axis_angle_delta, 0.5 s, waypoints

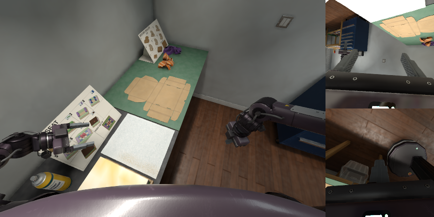R 385 -349 171, -1 0 -100, -99 -13 1, 0. L 373 329 294, 43 -75 -50, 87 49 0, 96. Base. Head 0 54. Camera 131 -2 817, 59 0 -81, 0 -100 0

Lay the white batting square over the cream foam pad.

right position: -0.2 0.2 0.1; rotation: -0.96 -0.25 -0.09 0.1; gripper: 0.0
left position: -0.2 0.2 0.0; rotation: -0.71 -0.48 0.52 0.1
base: 0.4 -0.2 -1.2
